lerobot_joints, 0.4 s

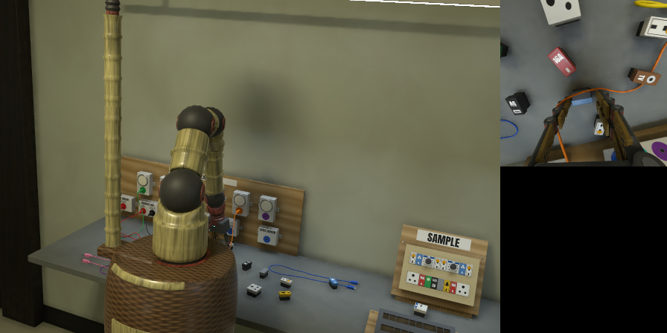R joints -15 41 47 67 -31 15 63, 667 127 32, 23 -8 -97, 33 95 0, 54. Torso joints 433. Base. Camera -1087 -596 968, 91 32 -27, 35 -93 8
{"j1.pos": -14.6, "j2.pos": 40.6, "j3.pos": 47.2, "j4.pos": 66.8, "j5.pos": -31.1, "j6.pos": 15.4, "j7.pos": 63.0, "grip.pos": 41, "t1.pos": 432.7, "forward.pos": 0.0, "left.pos": 0.0, "turn_left.pos": 0.0}

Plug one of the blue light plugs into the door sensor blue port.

{"j1.pos": -15.0, "j2.pos": 39.8, "j3.pos": 48.4, "j4.pos": 67.0, "j5.pos": -32.1, "j6.pos": 15.1, "j7.pos": 64.4, "grip.pos": 41, "t1.pos": 432.7, "forward.pos": 0.0, "left.pos": -0.2, "turn_left.pos": 0.0}
